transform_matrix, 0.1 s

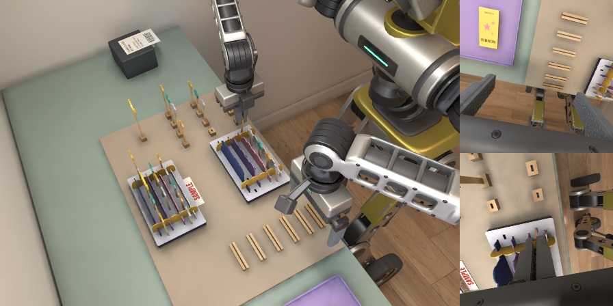R 353 -168 91, 0 0 -100, -100 0 0, 3. L 404 207 221, 0 0 -100, -2 -100 0, 110. Base. Camera 684 481 920, -24 -55 -80, -88 47 -6
right matrix: -0.002 -1.000 0.001 0.353 -1.000 0.002 0.002 -0.168 -0.002 -0.001 -1.000 0.091; gripper: 0.003
left matrix: 1.000 -0.017 0.003 0.404 -0.017 -1.000 -0.002 0.207 0.003 0.002 -1.000 0.221; gripper: 0.110
base: 0.000 0.000 0.000

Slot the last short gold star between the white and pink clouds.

right matrix: -0.003 -1.000 0.001 0.353 -1.000 0.003 0.002 -0.168 -0.002 -0.001 -1.000 0.088; gripper: 0.000
